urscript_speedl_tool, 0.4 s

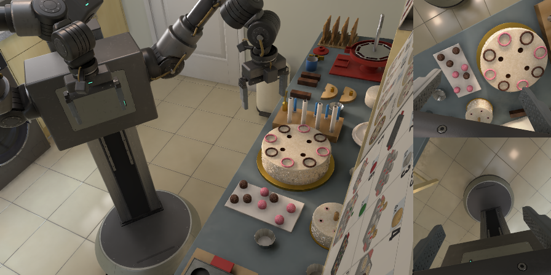R -345 557 765, 0 100 0, -92 0 -39, 110. L 100 609 837, 0 100 0, 92 0 39, 110. Base. Camera 1758, -7 66 75, 99 10 0

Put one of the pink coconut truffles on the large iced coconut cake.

speedl(in_tool([0.000, 0.000, 0.000, 0.00, 0.00, 0.00]), a=5) # right
rq_move(0) # right
speedl(in_tool([0.000, 0.000, 0.000, 0.00, 0.00, 0.00]), a=5) # left
rq_move(0) # left
set_base([0.000, 0.000, -0.416])
